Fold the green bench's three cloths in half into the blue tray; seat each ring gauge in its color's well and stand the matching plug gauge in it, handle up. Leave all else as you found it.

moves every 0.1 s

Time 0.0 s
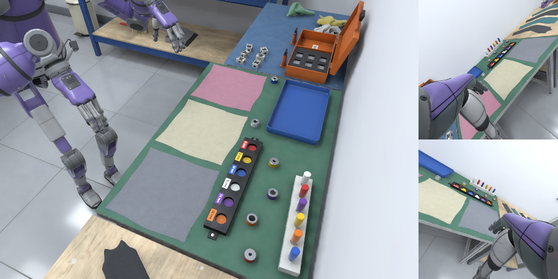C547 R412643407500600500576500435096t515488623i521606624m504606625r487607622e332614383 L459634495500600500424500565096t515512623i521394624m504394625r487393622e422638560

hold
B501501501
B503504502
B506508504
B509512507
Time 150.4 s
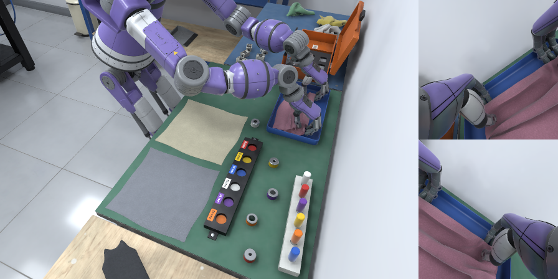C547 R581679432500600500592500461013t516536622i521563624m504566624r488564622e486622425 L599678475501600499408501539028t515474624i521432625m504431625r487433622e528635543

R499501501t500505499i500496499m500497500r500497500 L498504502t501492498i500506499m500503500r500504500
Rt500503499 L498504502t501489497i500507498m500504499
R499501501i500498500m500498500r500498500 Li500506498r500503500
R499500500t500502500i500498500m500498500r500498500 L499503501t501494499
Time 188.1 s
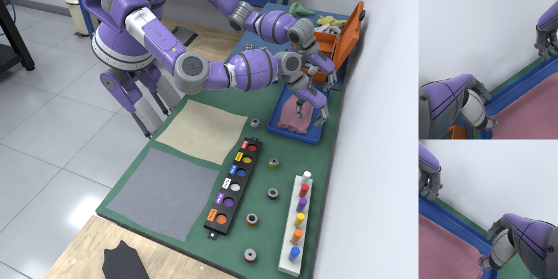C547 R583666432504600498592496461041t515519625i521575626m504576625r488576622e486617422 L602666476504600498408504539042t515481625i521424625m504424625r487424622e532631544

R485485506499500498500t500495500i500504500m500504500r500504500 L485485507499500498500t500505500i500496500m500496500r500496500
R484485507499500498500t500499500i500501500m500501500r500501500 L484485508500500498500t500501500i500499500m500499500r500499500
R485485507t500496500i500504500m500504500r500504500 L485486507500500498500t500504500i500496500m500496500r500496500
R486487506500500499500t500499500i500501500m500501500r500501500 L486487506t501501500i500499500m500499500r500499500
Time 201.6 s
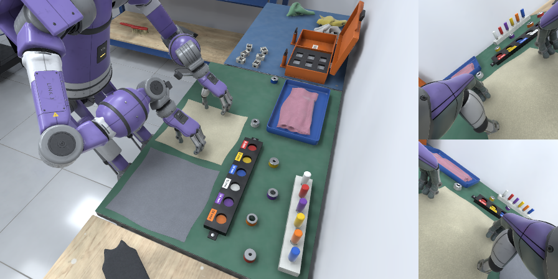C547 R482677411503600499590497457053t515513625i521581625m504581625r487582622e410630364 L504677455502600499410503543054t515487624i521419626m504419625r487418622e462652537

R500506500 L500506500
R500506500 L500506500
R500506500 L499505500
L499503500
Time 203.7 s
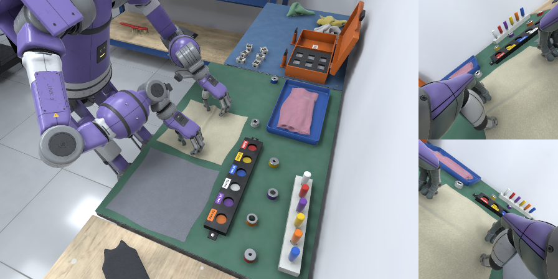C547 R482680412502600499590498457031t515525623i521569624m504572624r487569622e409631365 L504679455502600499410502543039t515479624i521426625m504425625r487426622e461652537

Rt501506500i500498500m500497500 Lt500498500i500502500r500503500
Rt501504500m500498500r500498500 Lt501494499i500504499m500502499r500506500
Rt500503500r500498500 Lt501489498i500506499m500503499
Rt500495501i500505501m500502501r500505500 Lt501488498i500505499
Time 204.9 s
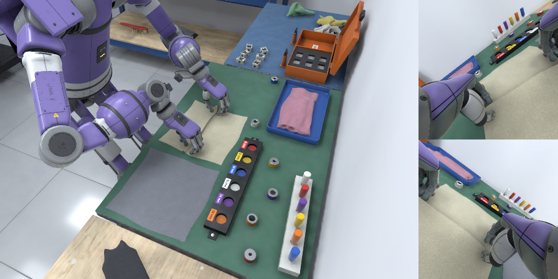C547 R482680411502600499590498457019t515532623i521564624m504568624r487566622e409631365 L504680455503600499410503543017t516466623i521436625m504432625r488437622e461652537

Rt500497501i500502501r500498500 Lt499504501r500499500
Rt500502500i500499500m500499500r500497500 Lt499507502i500497501m500501501r500496500
Rt500507499i500495499m500498500 Lr500496500
Rt500508498i500495499m500497499r500498500 Lt499504501m500499500r500500499
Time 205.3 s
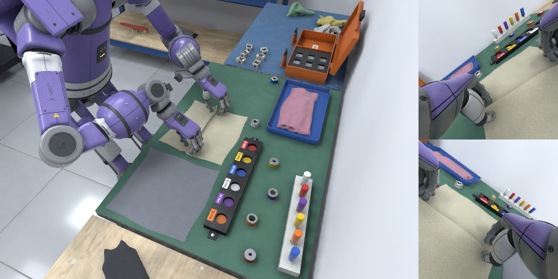C547 R483680411502600499590498457019t515532623i521564625m504567625r487563622e409631365 L504680455503600499410503543019t515467624i521434625m504433625r488434622e461652537

Ri500496499r500498500 Lt500498500i500502500m500501500r500505500
Rt501506499i500497500m500497500r500498500 Lt500493498i500505498m500502499
Ri500498500m500498500 Lt501491497i500506498m500503499
Ri500498500m500498500r500498500
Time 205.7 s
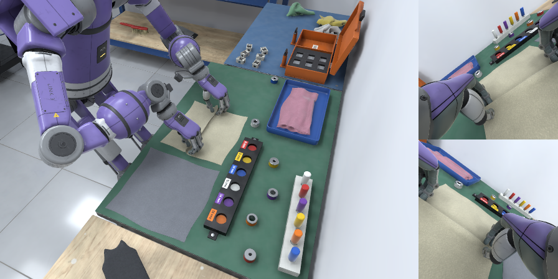C547 R483680411502600499590497457007t516540622i521560624m504564625r487561622e409631365 L504680455502600499410503543009t516461622i521439624m504434624r488439622e461652537

Rt500502500i500497500m500497500r500498500 Lt500495499i500502500
Rr500498500 Lt500498500
R499501500t500502499m500496499r500498500
Rt500503499i500498499m500496499r500498500 Lt500499500i500502500m500502500r500501500
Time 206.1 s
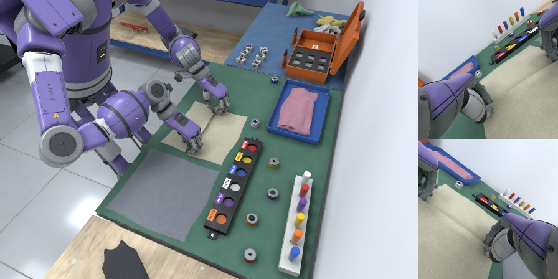C547 R483680411502600499590497457003t516542621i521558624m504562624r487559622e409631365 L504680455503600499410503543006t516458621i521440624m504434624r488439622e461652537

Ri500498499r500498500
Lt500499500m500502500r500501500
Lt500499500i500502499m500502500r500501500
Rr500499500 Lt500498500i500503499m500502500r500501500
Lr500501500
Lr500501500
Lm500503500r500501500
Lt500498499i500502500r500501500
hold
Lr500501500
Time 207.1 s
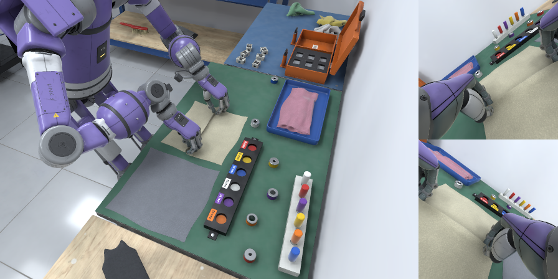C547 R482680411502600499590497457001t516543621i521558624m504560624r487556622e409631365 L504680455503600499410503543003t516457622i521442624m504437625r488442622e461652537

hold
Li500502499
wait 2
R501499500 L500500500500500501500
R502498499501500501500 L501499500501500502500
R503497499i500498500 L502498499
R503497498501500501500m500499500e504495498 L503497499
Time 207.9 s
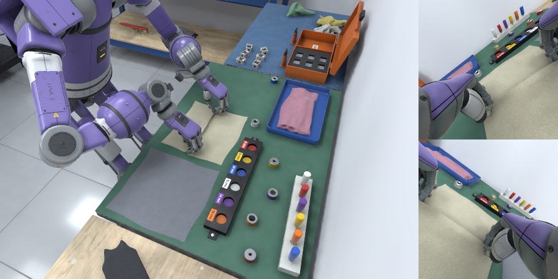C547 R483679411501600500590499457001t516543621i521557624m504560624r487556622e410630365 L504680455501600500410501543001t516457621i521443624m504439624r488442622e462652536

R502498499t500499501i500499500m500500501r500501500 L503497498500500501500
R503499498t499492502i500504501m500503501r500505500 L504498498t500498500i500502500
R503500499t499488503i500507501m500504501r500507500 L504500498t500502500i500500501r500499500
R504500499t499490502i500506501 L503500499t499508502i500496501m500498501r500496500
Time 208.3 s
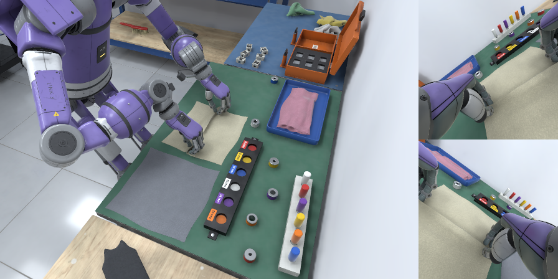C547 R484679410501600500590499457010t515536623i521560625m504562625r487561622e411629364 L506679454500600500410500543002t516457622i521443624m504439624r488442622e463651535

R503500499t500492501i500506500m500504500r500506500 L503500499t499513503i500493501m500496501r500493500
R503500498m500503500 L503500499t499512503r500494500
R502501499 L502501499t500507501
R501502499 L501502499t500503500
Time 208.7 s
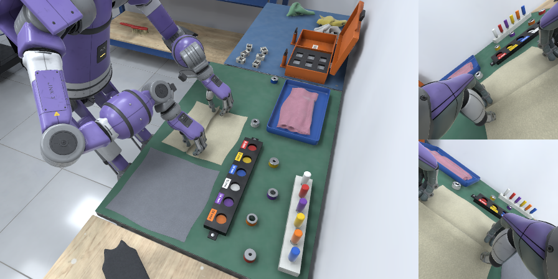C547 R485679410501600500590499457022t515528624i521566625m504566625r487566622e411629364 L507679454500600500410500543020t515470625i521436625m504435625r488435622e464651535

R500502500
R499502500 L500502500
R499503500 L500503500
R500503500t500501500i500499500m500498500r500498500 Lt500499500r500502500
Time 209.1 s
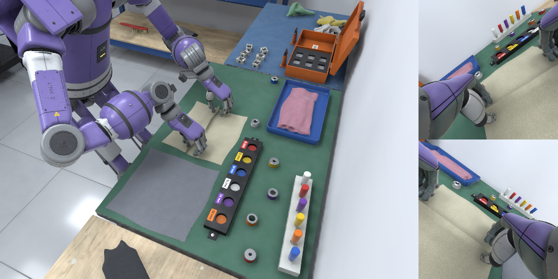C547 R485680410501600500590499457022t515528624i521566625m504566625r487567622e411629364 L507680454500600500410500543021t515471624i521436625m504435625r488435622e463651534

R499502500t500503500i500500501m499500500r500495500 L499503501t500495499i500502500m500501500r500506500
R499502501t500507499i500498500m500499500 L498503501t501490498i500505499m500502500
R498502501t501511497i500495498m500497499 Lt501488497i500507498m500503499
R498503501t501512497i500494498r500498500 L497503501m500503499
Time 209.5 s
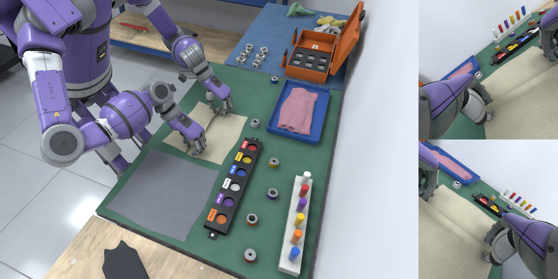C547 R485680410501600500590499457017t515533623i521564625m504565625r487562622e411630365 L507680454501600499410501543010t516463623i521440625m504436625r488441622e463652535

R498502501 L497502502t500495498m500504499r500501500
R497501501t500503499 L496502502
R497501501t500501500i500499500m500497500r500499500
R497501501i500499500 L497502501t500499500i500501500
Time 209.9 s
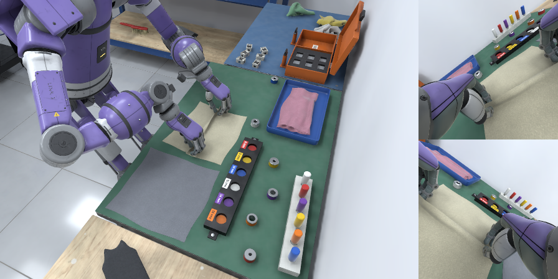C547 R484680410501600500590499457006t516541621i521560624m504564624r487560622e410630365 L506680454501600499410501543003t516458621i521442624m504438624r488442622e463652535

R497501501t500501500r500499500 L497502501
R497502501i500499500m500497499r500499500 L497502502r500501500
R497502502t500501500i500499500r500499500 L497502502t500499500i500502500m500503500
Rt500501500r500499500 Lr500501500
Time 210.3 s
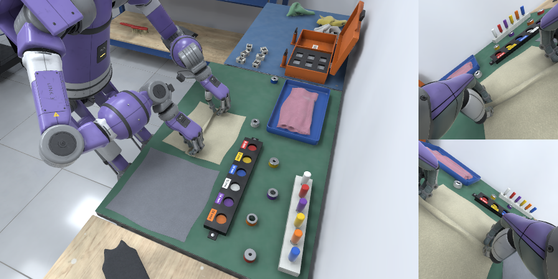C547 R484680411501600500590499457004t516542621i521559624m504563624r487559622e410630365 L505680454501600499410501543003t516458621i521443624m504438624r488442622e462652536

R498501501t500501500i500499500m500497500 L498502501r500501500
Rt500501500i500499500r500499500 Lt500498499m500504499r500501500
Rm500497500 Li499502499r500501500
Rt500501500i500499500r500499500
Rm500496500r500499500 Lt500498500
Rt500502500i500498500
Rm500496499r500499500
Ri500498500r500498500
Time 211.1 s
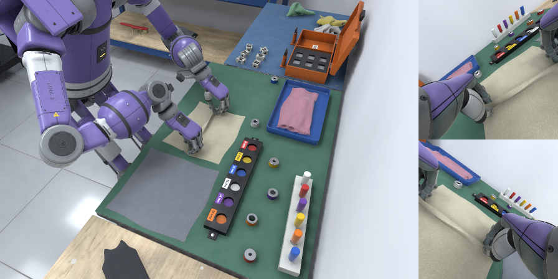C547 R483680411501600500590499457000t516544622i521557624m504561625r487557622e410630365 L505680454501600499410501543002t515458622i520443624m504439624r488444622e462652536

Rt500502499i500498499m500496499 Lr500501500
hold
Rt500503499i500498499
hold
R499500501 L499500501500500500500
R499497501500500500500 L499497501
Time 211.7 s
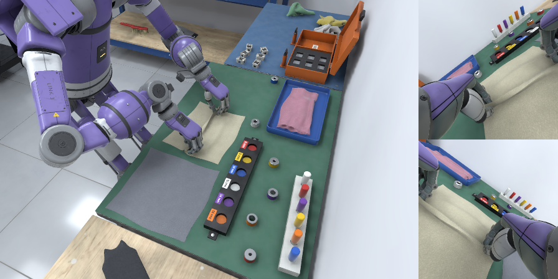C547 R483680411501600500590499457000t516545621i521557624m504559625r487555622e410630365 L505680455501600499410501543001t515458622i520443624m504440624r488445622e462652536

R500494500499500499500 L500493501500500499500m500502500
R501491499i500498500m500498500r500499500 L501491500t501497499i500503499
R502491499499500499500 L501491499499500499500
R502491500 L500492499499499499500e504498500
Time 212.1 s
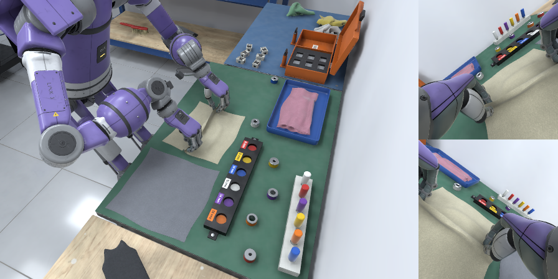C547 R483677411502600499590498457000t516545621i521556624m504556624r487555622e410629364 L505677455502600499410502543000t516458622i520443624m504442624r488445622e463652536

R501491500500499499500t500502499i499497499m500499499r500499500 L500492500
R501491499500499498500t499496503i500499501m500497501r500495500 L500492500500500498500
R501492499r500495500 L500492500
R501492500499500499500t500498502i500498501m500497501r500498500 L500492500499500499500
